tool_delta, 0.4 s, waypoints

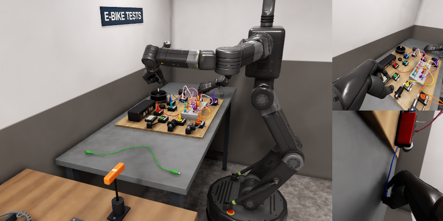R 272 589 1961, -20 57 80, -97 -2 -23, 9, tips 14 29 125, 15 65 125, 6 43 74, -10 40 66, -21 39 60. L -30 307 1204, 45 82 36, 62 0 -78, 11, tips 15 -29 125, 15 -66 126, 6 -43 74, -10 -40 66, -22 -39 59. Base. Camera 1421, -1 35 94, 100 2 0

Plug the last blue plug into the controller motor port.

R497503507501500501499t501500500i500500500m500500499r500500500l500500500 L500500500500500500501t500501500i500500500m500500500r500500500l500500500 B500500500
